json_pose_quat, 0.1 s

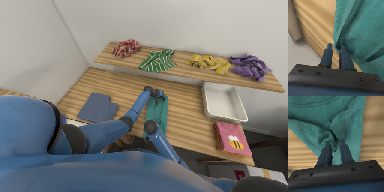R 350 7 828, 35 -8 -93, -1 100 -9, 24. L 644 -39 822, 35 -63 -69, 0 74 -67, 22. Base. Camera 100 18 1576, 56 14 -82, 24 -97 0
{"right": {"position": [0.350, 0.007, 0.828], "rotation": [0.175, -0.012, 0.983, -0.043], "gripper": 0.024}, "left": {"position": [0.644, -0.039, 0.822], "rotation": [0.165, -0.064, 0.918, -0.355], "gripper": 0.022}, "base": [0.000, 0.000, 0.000]}

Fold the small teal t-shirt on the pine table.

{"right": {"position": [0.351, 0.011, 0.844], "rotation": [0.165, -0.004, 0.986, -0.020], "gripper": 0.021}, "left": {"position": [0.644, -0.031, 0.834], "rotation": [0.165, -0.057, 0.935, -0.310]}}
